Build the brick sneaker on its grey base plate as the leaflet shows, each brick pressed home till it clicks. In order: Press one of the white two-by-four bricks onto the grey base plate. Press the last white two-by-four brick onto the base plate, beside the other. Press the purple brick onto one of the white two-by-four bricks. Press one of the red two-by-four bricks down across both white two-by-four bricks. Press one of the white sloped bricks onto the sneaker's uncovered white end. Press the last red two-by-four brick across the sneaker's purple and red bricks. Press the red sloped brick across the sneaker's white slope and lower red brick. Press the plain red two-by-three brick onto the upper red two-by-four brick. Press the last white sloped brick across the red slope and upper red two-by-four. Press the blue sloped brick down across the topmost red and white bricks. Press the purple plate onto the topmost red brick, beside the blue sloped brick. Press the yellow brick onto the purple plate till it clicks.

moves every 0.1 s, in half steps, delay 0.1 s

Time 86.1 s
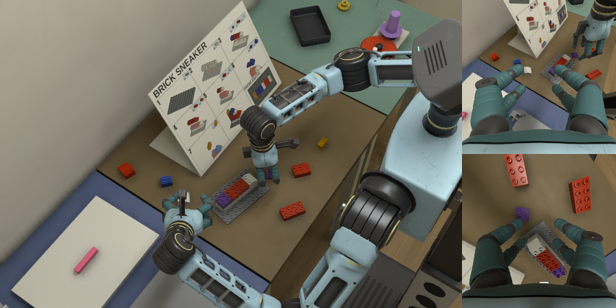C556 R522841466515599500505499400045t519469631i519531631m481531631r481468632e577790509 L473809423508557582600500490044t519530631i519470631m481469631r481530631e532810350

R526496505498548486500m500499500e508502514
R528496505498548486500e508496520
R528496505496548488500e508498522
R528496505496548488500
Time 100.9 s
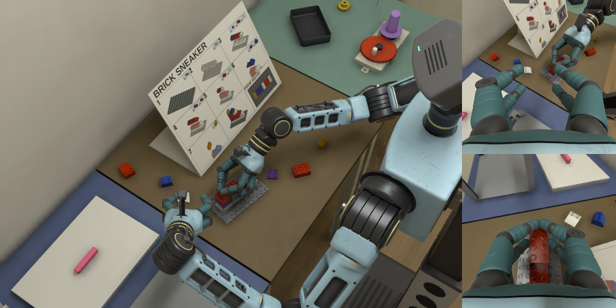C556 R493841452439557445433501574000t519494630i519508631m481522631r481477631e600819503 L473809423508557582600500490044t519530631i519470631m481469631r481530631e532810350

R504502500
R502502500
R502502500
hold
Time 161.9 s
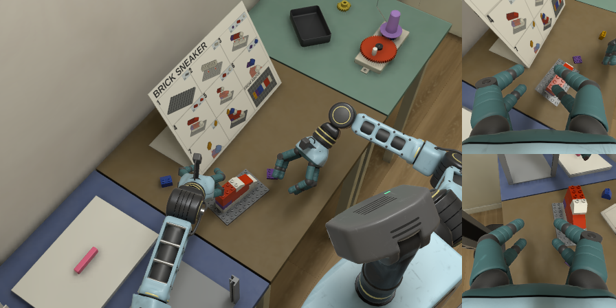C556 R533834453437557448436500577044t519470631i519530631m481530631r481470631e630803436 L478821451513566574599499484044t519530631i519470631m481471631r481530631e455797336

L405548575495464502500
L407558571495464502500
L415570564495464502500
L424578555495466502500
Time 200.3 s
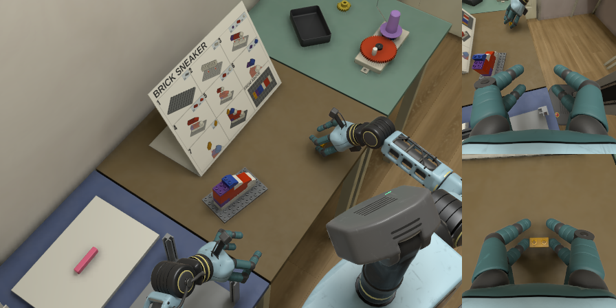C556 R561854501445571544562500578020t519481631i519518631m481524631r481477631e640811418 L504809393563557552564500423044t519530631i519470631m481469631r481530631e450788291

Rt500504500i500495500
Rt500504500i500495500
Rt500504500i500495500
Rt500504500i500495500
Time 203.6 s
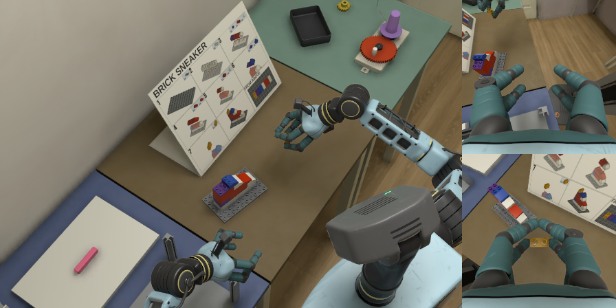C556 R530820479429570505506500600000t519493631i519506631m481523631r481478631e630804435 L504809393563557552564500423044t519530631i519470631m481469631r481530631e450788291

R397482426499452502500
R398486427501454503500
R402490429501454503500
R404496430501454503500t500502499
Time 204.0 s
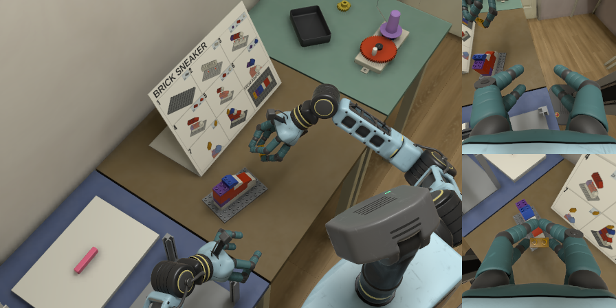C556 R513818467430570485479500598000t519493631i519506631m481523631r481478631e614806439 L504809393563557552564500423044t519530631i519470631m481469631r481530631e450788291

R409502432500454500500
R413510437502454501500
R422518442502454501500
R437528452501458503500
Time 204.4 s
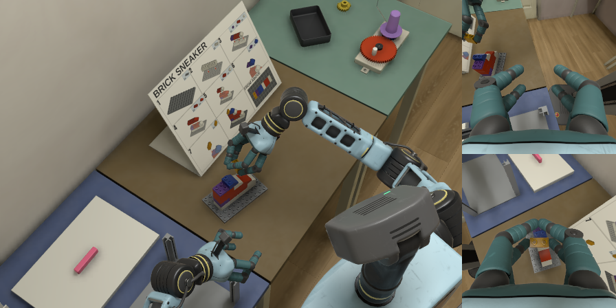C556 R497818456436569467455500589000t519493631i519506631m481523631r481478631e598805441 L504809393563557552564500423044t519530631i519470631m481469631r481530631e450788291

R452532462499464502500
R472526476499476502500t500501499
hold
hold
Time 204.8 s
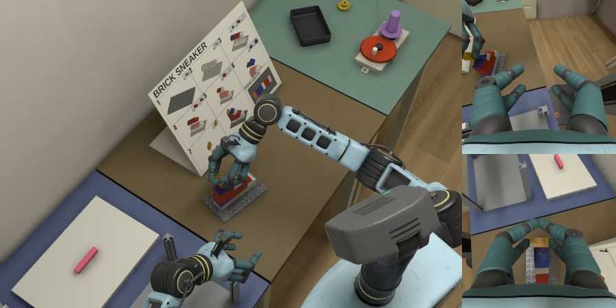C556 R488823449444569454436500577000t519493631i519506631m481523631r481478631e586804440 L504809393563557552564500423044t519530631i519470631m481469631r481530631e450788291

Rt500502499i500497498
hold
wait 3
R504500502
hold
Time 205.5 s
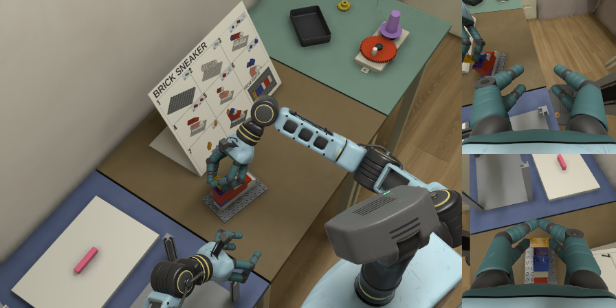C556 R488824448444569453435499576000t519492630i519506630m481523631r481478631e585803440 L504809393563557552564500423044t519530631i519470631m481469631r481530631e450788290

hold
hold
hold
R498510499502500496500
R496520500
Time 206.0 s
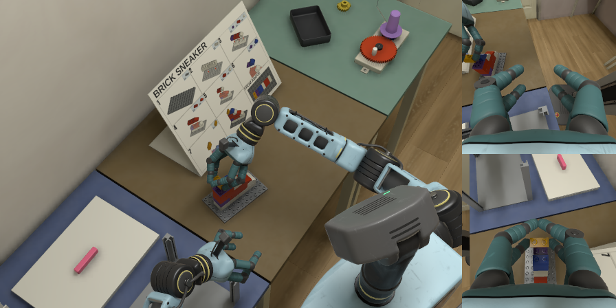C556 R488824449444569453435499576000t519492630i519506630m481523631r481478631e585803440 L504809393563557552564500423044t519530631i519470631m481469631r481530631e450788291

R496528500502498496500
R498528499
hold
R501510498
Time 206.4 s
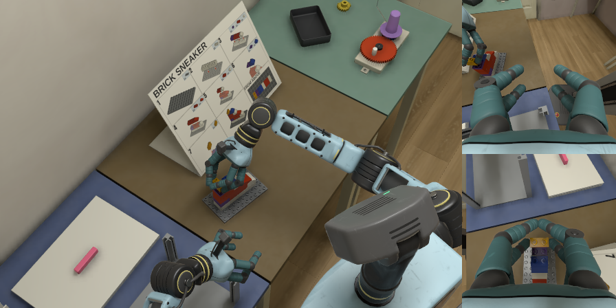C556 R487828449446570453434500576000t519492630i519506630m481523631r481478631e584804439 L504809393563557552564500423044t519530631i519470631m481469631r481530631e450788291

Ri500496499
hold
hold
Ri500496498
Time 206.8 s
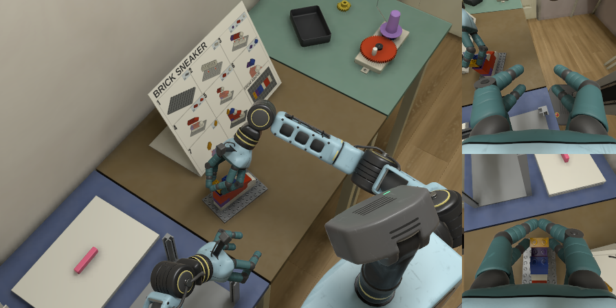C556 R487829449446570453434500575000t519492630i519505630m481523631r481478631e583804439 L504809393563557552564500423044t519530631i519470631m481469631r481530631e450788290

R503498499
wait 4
R503500499500502500500
hold
hold
R503502499
hold
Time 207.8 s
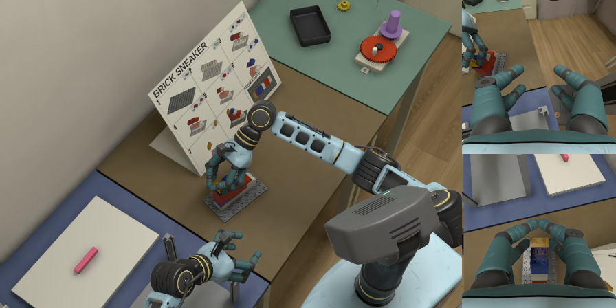C556 R487829449446570454435500576000t519492630i519505630m481523631r481478631e584804439 L504809393563557552564500423044t519530631i519470631m481469631r481530631e450788291

R503502499
R501502498
R501502498
R501504498i500497499
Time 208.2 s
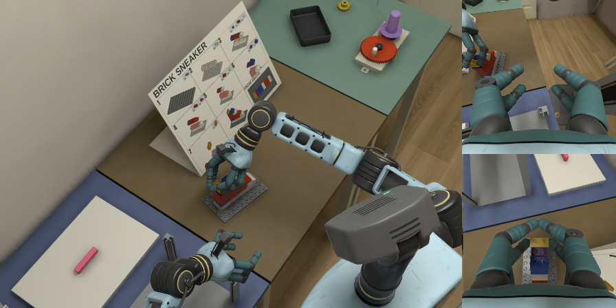C556 R487830449446570454435500576000t519492630i519505630m481523631r481478631e584804439 L504809393563557552564500423044t519530631i519470631m481469631r481530631e450788291

hold
R503502499
Ri500497498
hold
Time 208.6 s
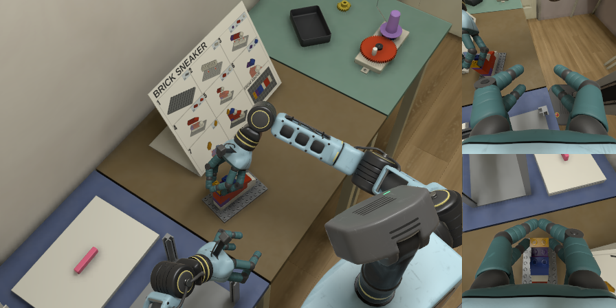C556 R487831449446570454435500576000t519492630i519506631m481523631r481478631e584804439 L504809393563557552564500423044t519530631i519470631m481469631r481530631e450788291

hold
Rt500501499
Rt500494500i500505500m500498499r500501499
Rt500484501i500517501m500502500r500497500
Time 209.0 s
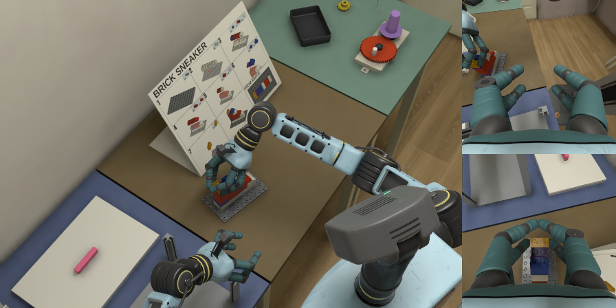C556 R487831449446570454435500576000t519492630i519506630m481523631r481478631e584804439 L504809393563557552564500423044t519530631i519470631m481469631r481530631e450788291

Rt500480501i500523501m500504500r500495500
Ri500519501m500504500r500495500
Ri500511500
Ri500504500r500498500
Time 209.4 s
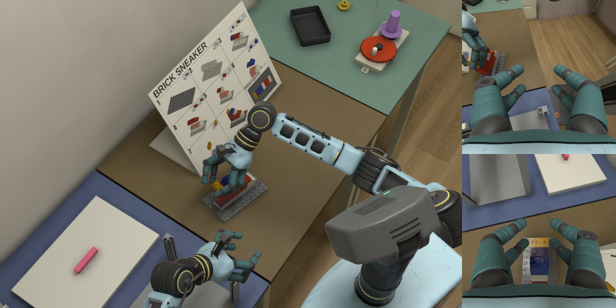C556 R487831449446570454435500576037t519473631i519526631m481526631r481474631e584804439 L504809393563557552564500423044t519530631i519470631m481469631r481530631e450788291

hold
R503494499
R503484499t500501500
R503472499t500509500i500491500m500492500r500508500
R503466499t500512500i500488500m500489500r500512500
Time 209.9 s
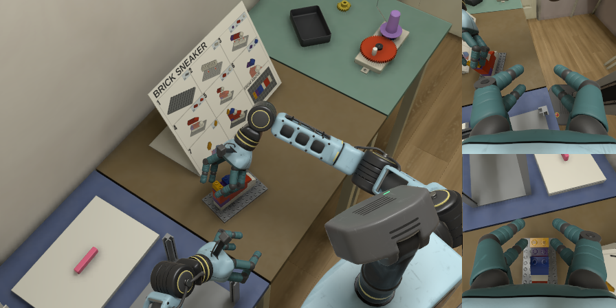C556 R487830449446570454435500576040t519472631i519528631m481527631r481473631e584804439 L504809393563557552564500423044t519530631i519470631m481469631r481530631e450788291

R504468502t500512500i500488500m500488500r500512500
R505478503t500505498i500493498m500494498r500507498
Rt500502500i500498500m500499500r500501500
Rt500505499i500492498m500493498r500507498
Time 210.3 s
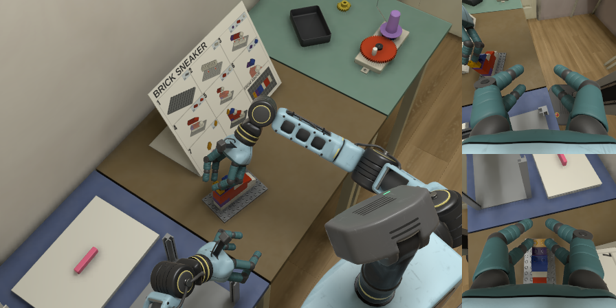C556 R487825449446570454435500576016t519484631i519517631m481516631r481484631e584803440 L504809393563557552564500423044t519530631i519470631m481469631r481530631e450788290

Rt500513496i500481493m500482494r500518493
Rt500503501i500497501m500497501r500503501
Rt500499501i500500501m500501501r500499501
R503500499t500502500i500497500m500498500r500503500
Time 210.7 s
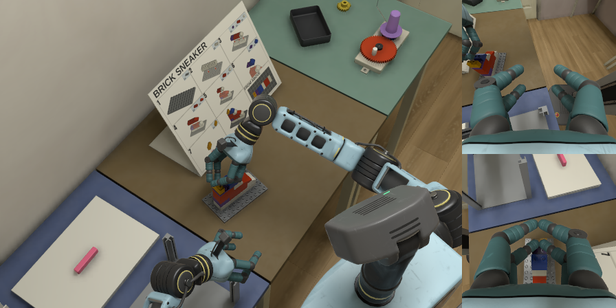C556 R487825449446570454435500576000t519492629i519506628m481507628r481493628e584803440 L504809393563557552564500423044t519530631i519470631m481469631r481530631e450788291

R503506499t500503501i500498502m500499502r500501502
R503510499i500498501
R503514499t500503501i500498502m500499502r500501502
R503514499t500504500m500496500r500503500
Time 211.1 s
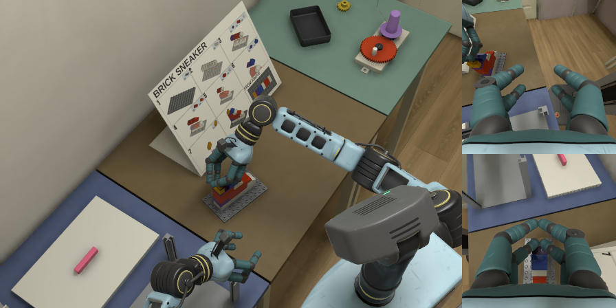C556 R487825450446570454435500576000t519492631i519507631m481508630r481493630e584803440 L504809393563557552564500423044t519530631i519470631m481469631r481530631e450788290

R501514498t500507497i500490496m500490496r500510496
R501518498t500515492i500477487m500478488r500522488
R500520500t500509496i500486493m500488494r500513494
R501522503t500503499i500494498m500496499r500505499
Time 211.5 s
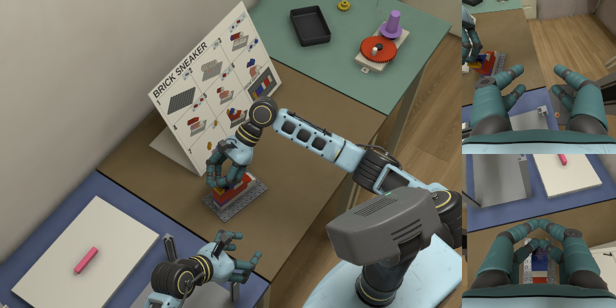C556 R488826449445570454435500576000t519494631i519506631m481506630r481494630e584803440 L504809392563557552564500423044t519530631i519470631m481469631r481530631e450788291

Rt500502499i500495498m500497499r500504499
Rm500498499r500503499
Ri500495497
Rr500503499
Rt500503498m500499499r500503499
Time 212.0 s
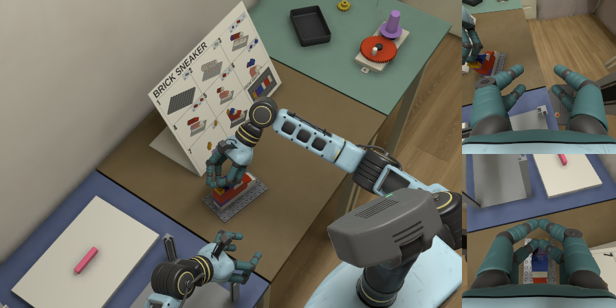C556 R487826449445570454435500576000t519494631i519506631m481505630r481494630e583803440 L504809392563557552564500423044t519530631i519470631m481469631r481530631e450789291

R501520503r500502499
Rt500502499i500496498
Rm500499500
R501502503t500496501i500502500m500506502r500496502
R503476504t500480502i500519502m500522504r500479504
R519452516t500468501i500535501m500537503r500464503
R543432534t500467500i500535500m500536501r500464501
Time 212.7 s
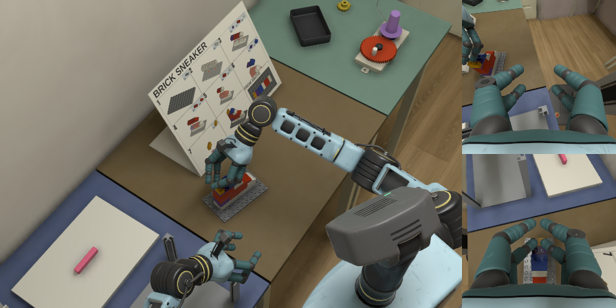C556 R487825450446570454435500576015t519483632i519514632m481515631r481485632e583803440 L504809393563557552564499423044t519530631i519470631m481469631r481530631e450789291

R565426545t500479498
R571430550i500512498m500511498r500489498
R561440547
R549454541
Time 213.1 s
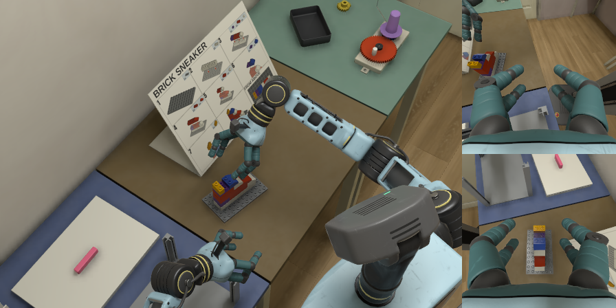C556 R497814457446570454435500576070t519456631i519543632m481544631r481456631e588800443 L504809393563557552564500423044t519530631i519470631m481469631r481530631e450788290

R532470526
Rm500499500
Rt500501500i500499500r500501500
R504498500
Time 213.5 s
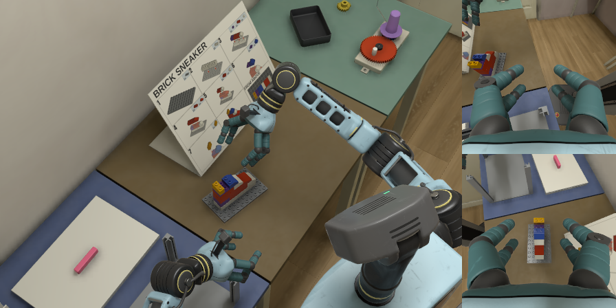C556 R501809462446570454435500576072t519456631i519544631m481544631r481456631e590797446 L504809393563557552564500423044t519530631i519470631m481469631r481530631e450788291

Rm500499500
Rr500501500
hold
hold
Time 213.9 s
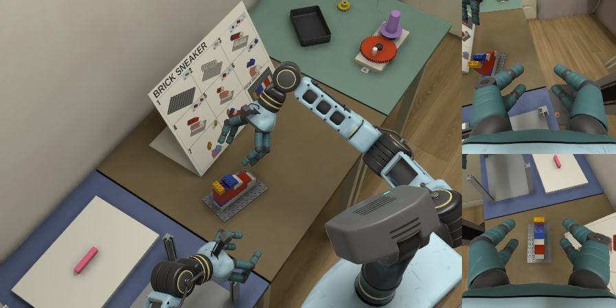C556 R502809462446570454435500576070t519457631i519543631m481544631r481456631e591797446 L504809393563557552564500423044t519530631i519470631m481469631r481530631e450788290

hold
hold
hold
hold
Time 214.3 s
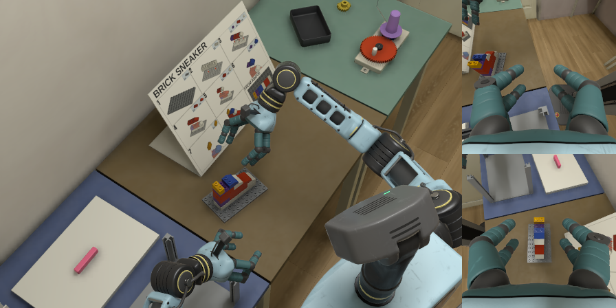C556 R502809462446570454435500576070t519457631i519543631m481544631r481457631e591797446 L504809393563557552564500423044t519530631i519470631m481469631r481530631e450788290

done
